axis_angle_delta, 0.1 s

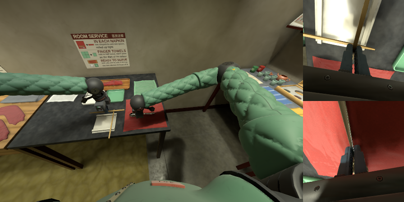R 596 26 828, 35 0 -94, -94 0 -35, 6. L 594 244 892, 0 0 -100, 100 0 0, 6. Base. Head -7 46. Camera 139 3 1431, 69 -9 -72, -12 -99 1

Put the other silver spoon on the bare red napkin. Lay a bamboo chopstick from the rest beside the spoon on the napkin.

right position: 0.1 -0.1 -0.1; gripper: 0.6
left position: 0.0 0.0 0.0; gripper: 0.4
base: 0.0 0.0 0.0
head: -0.1 0.0
